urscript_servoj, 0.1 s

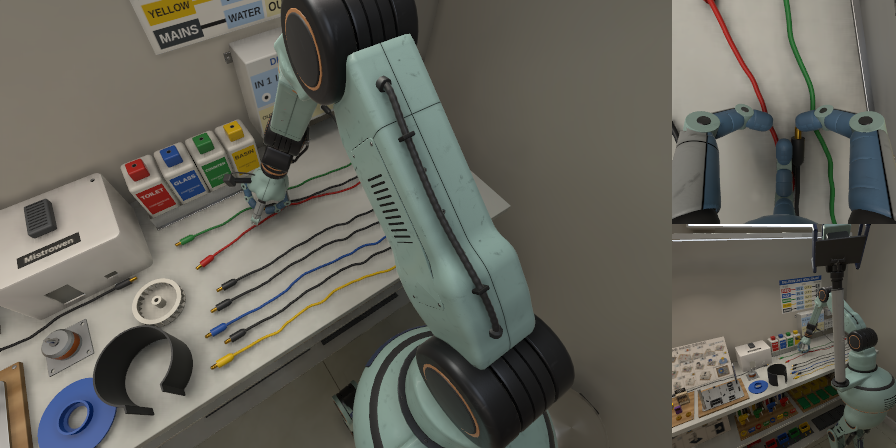R joints 0 42 102 45 34 3, 518 96 19, 8 40 -91, 75 -63 -20, 27, tips 0 -21 132, 18 11 132, -19 11 132. Torso joints 307. Base. Head -32 58. Camera 29 174 695, 45 -28 -85, -53 -85 0
servoj([0.0061, 0.7401, 1.7774, 0.7940, 0.5900, 0.0441])
rq_move(207)
set_thumb([0.000, -0.021, 0.132])
set_index([0.018, 0.011, 0.132])
set_middle([-0.019, 0.011, 0.132])
set_torso([0.307])
set_base([0.000, 0.000, 0.0000])
set_head([-0.5568, 1.0114])

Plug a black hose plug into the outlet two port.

servoj([0.0057, 0.7531, 1.7815, 0.8159, 0.5787, 0.0190])
set_index([0.019, 0.011, 0.132])
set_base([0.000, 0.000, 0.0002])
